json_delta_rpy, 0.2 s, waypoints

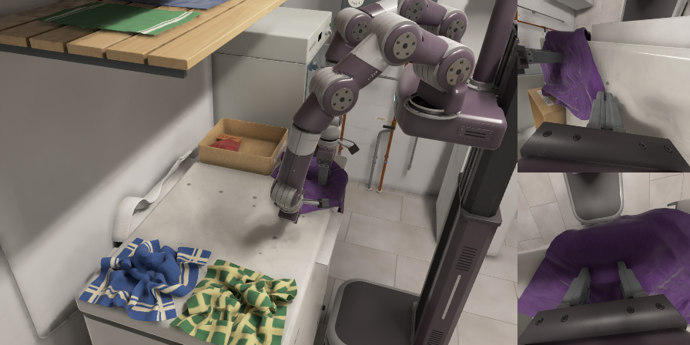R 327 17 16, -1 0 -100, -3 100 0, 50. L 360 255 32, 2 -66 -75, 2 75 -66, 4. Base. Camera 138 1237 812, 28 -79 -54, -94 -34 2

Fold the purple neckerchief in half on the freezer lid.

{"right": {"position": {"x": 10.4, "y": 14.1, "z": -0.7}, "rotation": {"roll": -0.1, "pitch": 0.1, "yaw": 1.0}}, "left": {"position": {"x": 5.8, "y": 14.1, "z": 0.1}, "rotation": {"roll": 1.3, "pitch": -1.2, "yaw": 0.0}, "grip": 0.06}, "base": {"forward": 0.0, "left": -0.1, "turn_left": 0.0}}
